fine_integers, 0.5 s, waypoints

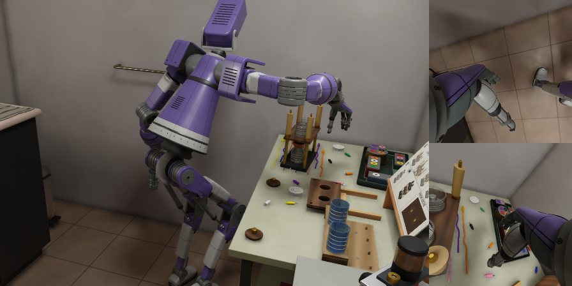R 368 -471 977, 0 0 -100, 99 -16 0, 83, tips 15 -2 125, 24 95 126, 7 95 126, -10 40 66. L 17 366 485, -53 -61 -59, -30 -52 80, 96, tips 15 12 123, 21 -106 124, 4 -106 125, -13 -107 122. Base. Camera -1124 -1249 1512, 65 66 -37, 73 -69 5
36794,-47081,97683,-23935,-20290,50,8259,1468,-217,12483,2410,9540,12580,671,9544,12573,-989,4020,6576,1711,36581,48481,21441,-6681,-4572,9600,1503,1201,12308,2110,-10568,12423,397,-10622,12529,-1254,-10690,12155,0,0,0

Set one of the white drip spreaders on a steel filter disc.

36845,-47182,97654,-23953,-20296,-13,8260,1474,-208,12485,2407,9558,12577,666,9629,12586,-993,4053,6503,1711,36550,48495,21445,-6679,-4592,9600,1503,1200,12308,2110,-10567,12423,397,-10621,12530,-1254,-10690,12154,5948,222,1846
